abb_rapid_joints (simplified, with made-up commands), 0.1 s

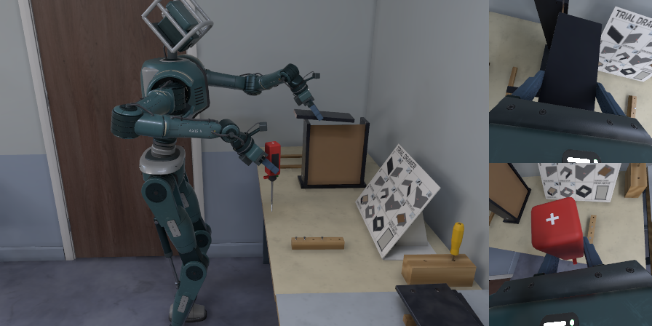R joints 89 110 -101 128 85 -34 -2, 391 -398 290, 68 25 -69, 34 -94 -1, 42. L joints 78 10 -65 81 -139 92 57, 613 16 359, 59 0 -81, -2 -100 -1, 95. Torso joints 475. Base. Camera 283 -1734 829, 1 93 -36, 100 -2 -1
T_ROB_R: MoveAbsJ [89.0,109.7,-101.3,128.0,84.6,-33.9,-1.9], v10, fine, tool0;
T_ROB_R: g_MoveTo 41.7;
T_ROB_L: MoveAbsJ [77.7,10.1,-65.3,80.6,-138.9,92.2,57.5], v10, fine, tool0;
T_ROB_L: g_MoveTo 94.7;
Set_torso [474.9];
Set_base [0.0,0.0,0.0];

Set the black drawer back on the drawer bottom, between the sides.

T_ROB_R: MoveAbsJ [89.0,109.8,-101.2,128.2,84.6,-33.9,-1.9], v20, fine, tool0;
T_ROB_R: g_MoveTo 32.0;
T_ROB_L: MoveAbsJ [77.5,12.9,-65.2,80.2,-138.5,90.6,54.6], v200, fine, tool0;
T_ROB_L: g_MoveTo 85.0;
Set_base [0.0,-0.2,0.0];
